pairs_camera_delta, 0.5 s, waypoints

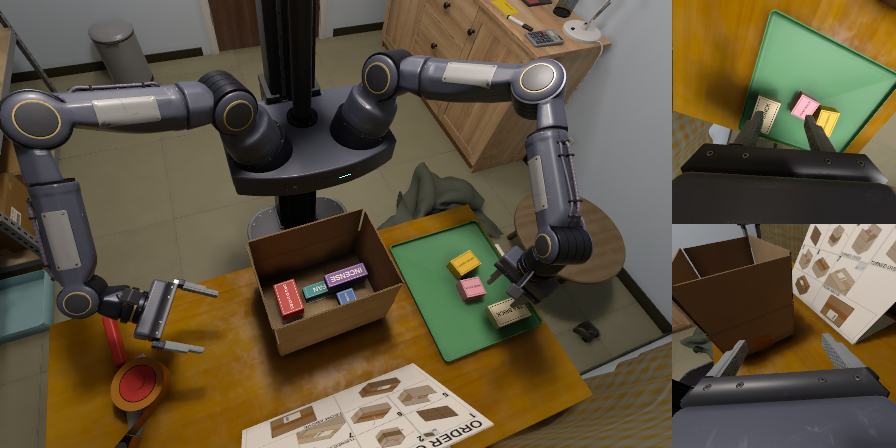R -275 202 751, 87 31 38, -7 85 -53, 108. L 389 156 829, -7 52 85, -60 -70 38, 59. Base. Camera 918, 7 -52 -85

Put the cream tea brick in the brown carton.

R: position x=+0 y=+0 z=+0 | L: position x=+74 y=+27 z=+36 rotation rx=-1.3 ry=+9.0 rz=+14.6 | base forward=+0 left=+0 turn_left=+0.0
